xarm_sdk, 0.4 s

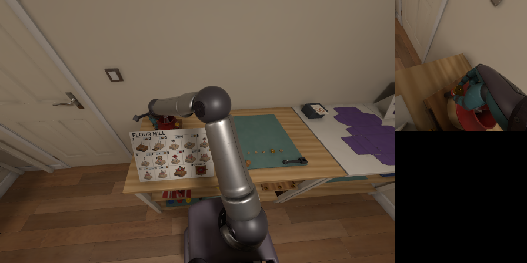R 604 371 159, -1 0 -100, 86 51 -1, 11, tips 15 29 125, 16 65 125, 6 45 69, -10 42 62, -22 41 56. Base. Camera 20 149 758, 65 -5 -76, -8 -100 0
arm.set_servo_cartesian([603.9, 370.7, 158.8, -179.6, -0.3, 120.7])
arm.set_gripper_position(100)
arm.move_thumb(14.6, 28.9, 124.5)
arm.move_index(16.0, 65.4, 125.3)
arm.move_middle(6.4, 45.0, 69.3)
arm.move_ring(-10.2, 41.6, 61.6)
arm.move_little(-21.5, 40.8, 55.6)
base.move(0.0, 0.0, 0.0)

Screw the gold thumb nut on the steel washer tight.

arm.set_servo_cartesian([603.5, 371.1, 158.7, -179.6, -0.3, 120.6])
arm.set_gripper_position(159)
arm.move_thumb(8.9, 25.6, 124.6)
arm.move_index(21.3, 69.5, 125.5)
arm.move_middle(6.4, 44.9, 68.4)
arm.move_ring(-10.3, 41.5, 60.9)
arm.move_little(-21.5, 40.8, 55.2)
base.move(0.0, -0.1, 0.0)
